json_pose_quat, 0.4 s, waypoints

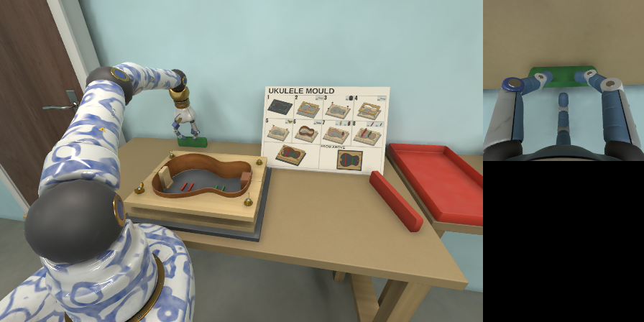R 727 149 61, 22 5 -97, 48 86 15, 40, tips 0 -28 147, 24 14 147, -24 14 146. Base. Camera -117 -280 463, 84 20 -51, 21 -98 -4
{"arm": {"position": [0.727, 0.149, 0.061], "rotation": [0.102, 0.255, 0.960, 0.051], "gripper": 0.040, "thumb": [0.000, -0.028, 0.147], "index": [0.024, 0.014, 0.147], "middle": [-0.024, 0.014, 0.146]}, "base": [0.000, 0.000, 0.000]}

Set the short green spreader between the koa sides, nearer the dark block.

{"arm": {"position": [0.738, 0.150, 0.034], "rotation": [0.106, 0.254, 0.960, 0.052], "middle": [-0.024, 0.014, 0.147]}}
